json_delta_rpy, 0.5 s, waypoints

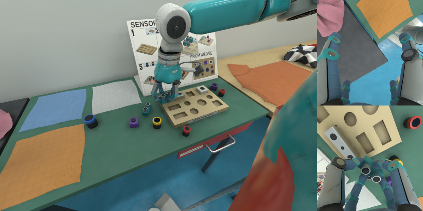R 365 -295 864, 3 1 -100, 9 100 1, 43, tips 0 -27 123, 17 0 123, 0 29 122, -13 0 122. L 459 234 1050, 0 -1 -100, -21 -98 1, 126, tips 0 73 123, 73 0 123, 0 -73 123, -73 0 123. Base. Head -42 44. Camera 137 -55 1136, 53 -48 -70, -67 -74 0

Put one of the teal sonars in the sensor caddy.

{"right": {"position": {"x": -17.5, "y": -32.2, "z": -28.8}, "rotation": {"roll": 0.2, "pitch": 0.4, "yaw": -14.2}, "grip": 0.22, "thumb": {"thumb_x": 0.0, "thumb_y": 11.8, "thumb_z": -4.4}, "index": {"index_x": -16.0, "index_y": 2.0, "index_z": -8.0}, "middle": {"middle_x": 0.0, "middle_y": -15.4, "middle_z": -5.3}, "ring": {"ring_x": 15.0, "ring_y": 2.0, "ring_z": -8.0}}, "left": {"position": {"x": -0.2, "y": -0.1, "z": 0.1}}, "base": {"forward": -0.2, "left": 0.0, "turn_left": 0.0}, "head": {"pan": 0.1, "tilt": 0.0}}
